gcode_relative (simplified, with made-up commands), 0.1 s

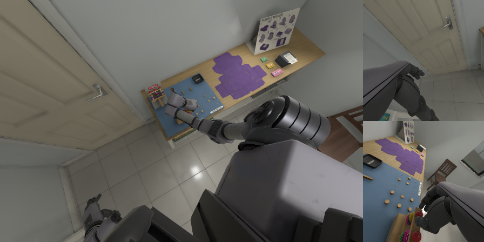R 337 -412 991, -1 1 -100, -72 -69 0, 20, tips 17 29 124, 22 63 124, 5 65 125, -12 43 57, -28 40 51. L 390 290 1165, 0 0 -100, -100 0 0, 96, tips 15 12 123, 26 -105 124, 5 -106 125, -16 -106 122, -40 -102 103. Base. Camera 187 -45 1861, 16 -27 -95, -86 -51 0

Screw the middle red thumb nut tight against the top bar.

T1 G91 G1 X0.7 Y0.6 Z4.8 A0.3 B-0.2 C11.9 S26.9
T1 M100 (middle) 0.0 2.0 0.0
